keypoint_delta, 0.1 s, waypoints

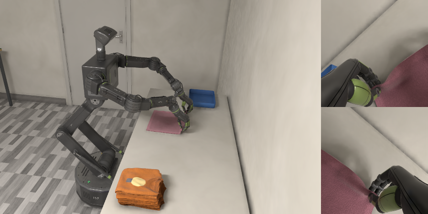R 192 1005 1592, -4 100 1, 99 4 -16, 0, tips 16 42 122, 21 58 126, 4 57 124, -13 53 122, -28 55 109. L 237 1007 1822, -4 100 1, -98 -4 18, 1, tips 16 -40 123, 22 -57 126, 5 -57 125, -12 -52 122, -27 -54 109. Base. Camera 1827, 2 47 88, 100 -4 0

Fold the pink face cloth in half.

R489492501514501498505499499t500511496i499490497m500497499r500501500l500499500 L491491502511501498502500500t501487495i498510496m500503499r500500500l500500500 B500501500
